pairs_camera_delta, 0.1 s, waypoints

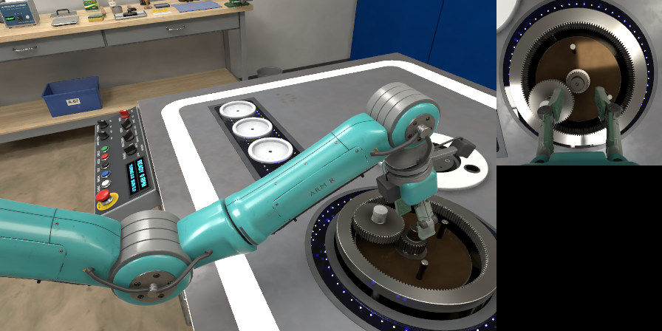R 296 95 603, 38 70 61, 27 55 -79, 50. Camera 538, -5 -81 -58

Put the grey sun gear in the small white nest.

position x=+13 y=+18 z=+22 rotation rx=+0.0 ry=-0.4 rz=-0.2
